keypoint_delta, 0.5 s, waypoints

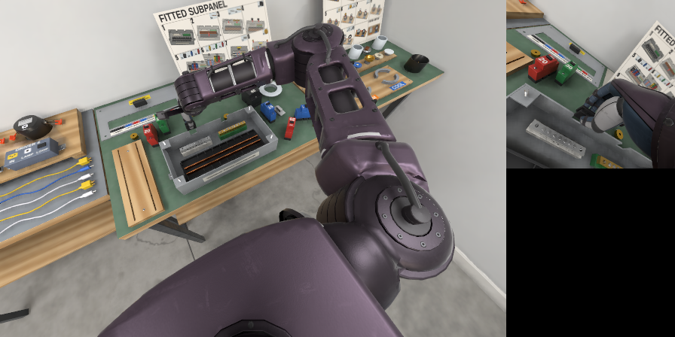R -209 423 393, -11 99 -5, -46 -1 89, 9, tips 13 27 104, 20 49 105, 5 50 105, -9 36 47, -18 35 43. Base. Camera 1363, 0 88 47, 100 0 0

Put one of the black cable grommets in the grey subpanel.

R504510501487498506496498490t502514495i498492497m500494498r500501500l500501500 B500500500
